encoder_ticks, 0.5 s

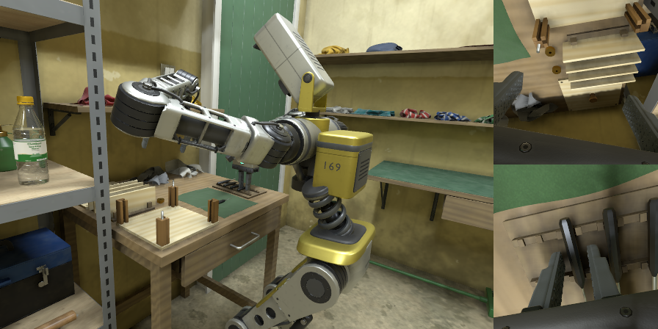R joints 99 41 -111 118 -90 74 -11, 372 -139 828, 0 0 -100, 100 -5 0, 26. L joints 122 66 -96 126 -88 89 -142, 407 248 1034, 43 1 -90, 33 93 17, 110. Torso joints 331. Base. Camera -298 791 1182, 57 -79 -22, -80 -59 6
3177,2512,790,3388,1020,2890,1921,26,3439,2798,961,3483,1049,3061,435,110,331,0,0,2048

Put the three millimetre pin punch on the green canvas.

3177,2513,790,3388,1020,2890,1922,0,3438,2798,961,3483,1049,3061,435,110,331,0,0,2048
